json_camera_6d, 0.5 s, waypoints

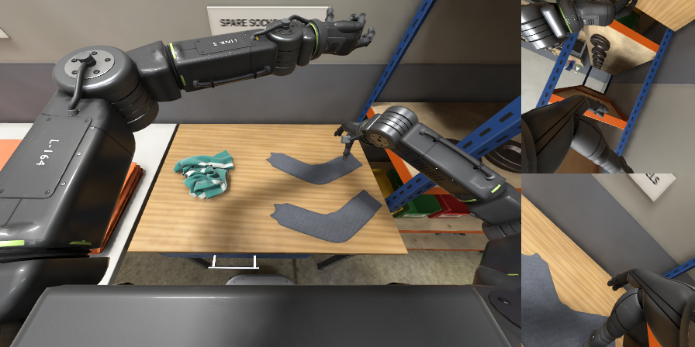R 268 -94 575, 0 50 87, 0 -87 50, 81, tips 13 -11 103, 20 89 104, 5 90 105, -8 34 56, -18 33 50. L 200 -341 394, 43 -86 26, -89 -46 -5, 81, tips 13 11 103, 20 -89 104, 5 -90 105, -9 -34 56, -18 -33 50. Base. Head 0 55. Camera 1405, 0 -57 -82
{"right": {"position": [0.268, -0.094, 0.575], "rotation": [-1.000, -0.002, 0.002, 0.002, -0.867, 0.499], "gripper": 0.081, "thumb": [0.013, -0.011, 0.103], "index": [0.020, 0.089, 0.104], "middle": [0.005, 0.090, 0.105], "ring": [-0.008, 0.034, 0.056], "little": [-0.018, 0.033, 0.050]}, "left": {"position": [0.200, -0.341, 0.394], "rotation": [-0.165, 0.212, 0.963, -0.886, -0.460, -0.051], "gripper": 0.081, "thumb": [0.013, 0.011, 0.103], "index": [0.020, -0.089, 0.104], "middle": [0.005, -0.090, 0.105], "ring": [-0.009, -0.034, 0.056], "little": [-0.018, -0.033, 0.050]}, "base": [0.000, 0.000, 0.000], "head": [0.000, 0.960]}

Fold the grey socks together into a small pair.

{"right": {"position": [0.267, -0.094, 0.574], "rotation": [-1.000, -0.002, 0.001, 0.002, -0.867, 0.499], "gripper": 0.081, "thumb": [0.013, -0.010, 0.103], "index": [0.020, 0.089, 0.104], "middle": [0.005, 0.090, 0.105], "ring": [-0.009, 0.033, 0.056], "little": [-0.018, 0.033, 0.050]}, "left": {"position": [0.093, -0.233, 0.603], "rotation": [0.788, 0.611, -0.070, -0.615, 0.779, -0.124], "gripper": 0.081, "thumb": [0.013, 0.010, 0.103], "index": [0.020, -0.089, 0.104], "middle": [0.005, -0.090, 0.105], "ring": [-0.009, -0.034, 0.056], "little": [-0.017, -0.033, 0.050]}, "base": [0.000, 0.000, 0.000], "head": [-0.003, 0.959]}
